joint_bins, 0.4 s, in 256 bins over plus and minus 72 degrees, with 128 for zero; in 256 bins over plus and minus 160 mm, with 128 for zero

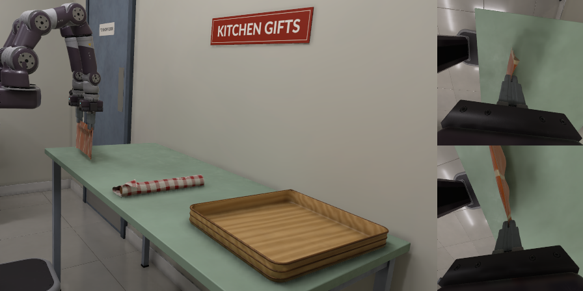R joints -16 22 34 111 1 12 106, 356 -103 168, 0 0 -100, 100 -1 0, 2. L joints -17 25 29 114 1 12 -75, 356 98 169, 0 0 -100, 100 -1 0, 2. Torso joints 840. Base. Camera -131 -1811 444, 57 80 -18, 82 -57 8

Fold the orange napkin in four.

127 124 128 132 128 129 129 0 127 124 128 131 128 128 129 4 128 128 128 128
